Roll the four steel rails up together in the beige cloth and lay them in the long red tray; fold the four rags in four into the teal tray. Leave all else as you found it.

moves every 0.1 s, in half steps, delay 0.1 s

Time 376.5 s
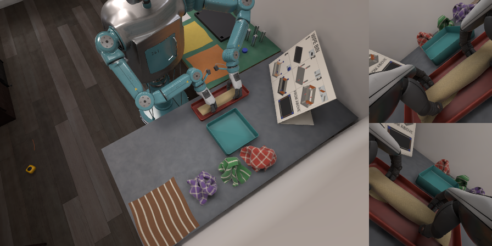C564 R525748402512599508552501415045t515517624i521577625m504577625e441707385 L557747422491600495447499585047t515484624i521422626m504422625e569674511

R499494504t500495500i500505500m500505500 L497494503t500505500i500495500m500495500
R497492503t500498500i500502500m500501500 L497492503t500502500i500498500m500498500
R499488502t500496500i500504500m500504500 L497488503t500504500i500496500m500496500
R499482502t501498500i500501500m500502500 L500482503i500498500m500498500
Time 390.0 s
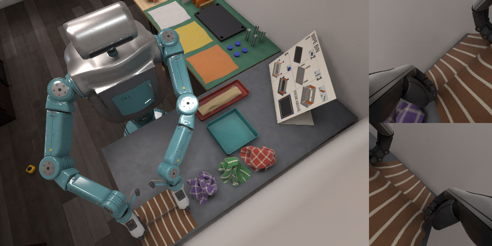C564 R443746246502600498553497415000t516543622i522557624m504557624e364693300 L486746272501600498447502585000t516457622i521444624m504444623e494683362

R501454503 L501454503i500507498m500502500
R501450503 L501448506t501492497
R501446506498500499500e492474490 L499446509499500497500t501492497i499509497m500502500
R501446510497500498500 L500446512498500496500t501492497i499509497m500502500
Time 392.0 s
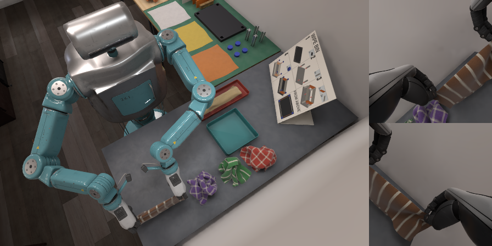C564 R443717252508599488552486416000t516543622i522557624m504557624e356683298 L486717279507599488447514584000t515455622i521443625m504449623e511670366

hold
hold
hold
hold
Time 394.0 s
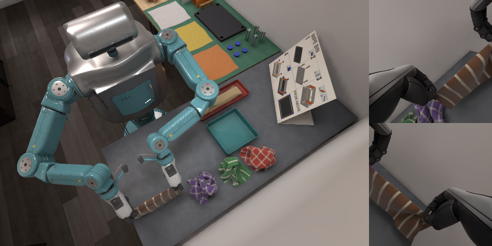C564 R438717262508599487552485416000t516543622i522557624m504557624e350684300 L480717289508599487447515584000t515455622i521443625m504449623e515671369

R471498558500500500500 L470500556e512496507
R469500558 L469498558501500498500
R470500556 L469498558
R472500553e470488510 L472500553500500500500
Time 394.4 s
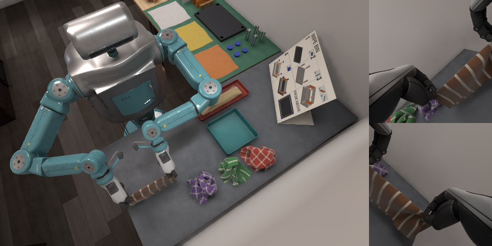C564 R430717276509599487552484416000t516543622i522557624m504557624e340683303 L473717303508599487448516584000t515455622i521443625m504449623e518671371

R476500546500500500500 L476502546
R480502537 L480502537
R482504529 L482504529
R485506524 L485506524
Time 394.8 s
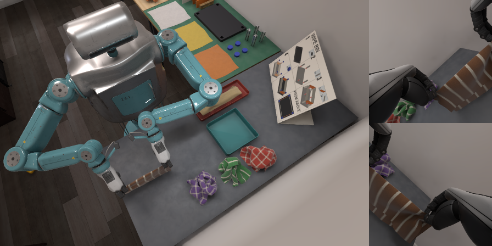C564 R426717285509599487552484416000t516543622i522557624m504557624e336682305 L469717311508599486448516584000t515455622i521443625m504449623e518673371

R488506519 L488506519
R492508514 L493508512
R496510507 L496510507e498498499
R499514502 L499514502
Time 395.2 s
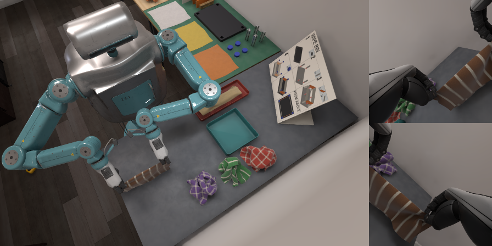C564 R424719288509599487552484416000t516543622i522557624m504557624e334682306 L467719314508599487447515584000t515455622i521443625m504449623e517674371

R501514498 L501514498
R502514497 L502514497
R502516497 L502514497
R502516497 L502516497
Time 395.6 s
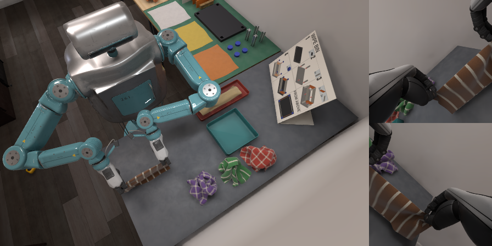C564 R424722287508599487552484416000t516543622i522557624m504557624e334683307 L467722314508599487448515584000t515455622i521443625m504449623e517675371

R501514498 L501516498
R500514500 L500514500
R500516500 L500514500
R500516500 L500516500
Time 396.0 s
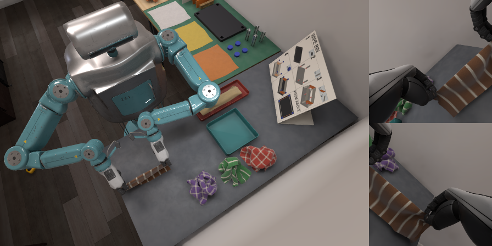C564 R424725287508599487552484416000t516543622i522557624m504557624e334685307 L467725314508599487448515584000t515455622i521443625m504449623e517677372

R500514500 L500514500
L500508500
hold
hold
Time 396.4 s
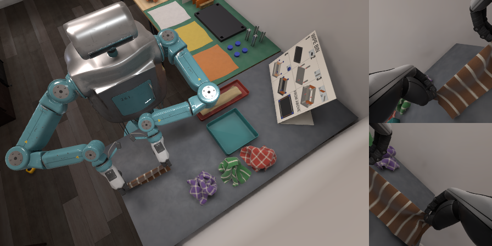C564 R424727287509599487552484416000t516543622i522557624m504557624e334685307 L467727313508599487448515584000t515455622i521444625m504449623e517678372

hold
hold
R498502499
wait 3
R505506492503500502500 L507506493503500502500
R511510483508500505500 L512512484508500505500
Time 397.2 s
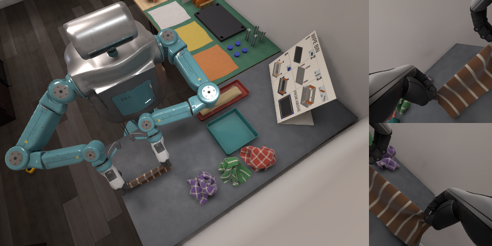C564 R424727287508599487552485416000t516543622i522557624m504557624e334686307 L467727313508599487448515584000t515455622i521443625m504449623e517678372

R514514478510500506500 L514516481510500506500
R513514480510500506500 L513514480510500506500
R511514479510500506500 L513514480510500506500
R513516480512500507500 L513516480512500507500
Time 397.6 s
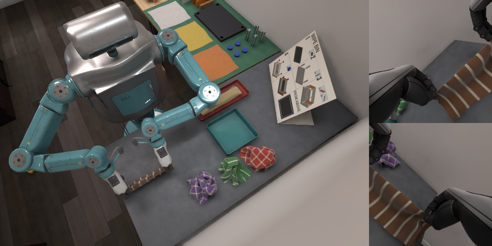C564 R427730283504600495553494415000t516543622i522557624m504557624e339687305 L470730309503600495447506585000t515455622i521444625m504449623e517679372

R513516480512500507500 L513518480512500507500e501498498
R513518480512500507500 L514518478512500507500e499496497
R514518478512500507500 L515518479512500507500
R514518478512500507500 L515518479511500509500
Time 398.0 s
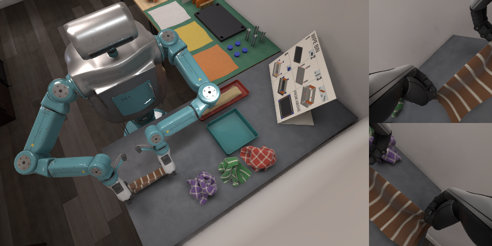C564 R429734279498600504553505415000t516543622i522557624m504557624e345688303 L472734305498600504447495585000t515455622i521444625m504449623e516679372

R513520480511500509500 L513520480511500509500
R511520479511500509500 L512520481512500507500
R510522480512500507500e527498491 L512522481512500507500
R511524483512500507500 L511524483512500507500
